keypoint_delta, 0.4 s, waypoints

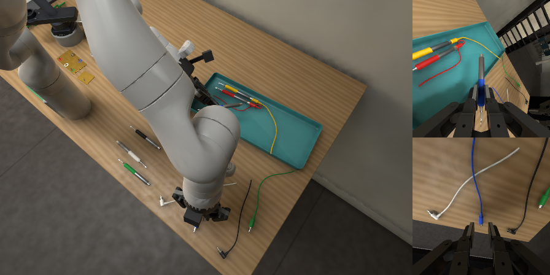R -27 583 57, -8 98 -19, 93 0 -38, 26. L 4 559 354, 68 62 -39, 12 -61 -78, 11. Camera 654, -2 92 40, 100 2 0

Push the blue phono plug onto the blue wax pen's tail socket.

R495542482499500502497500499 L500500500499507509502494492
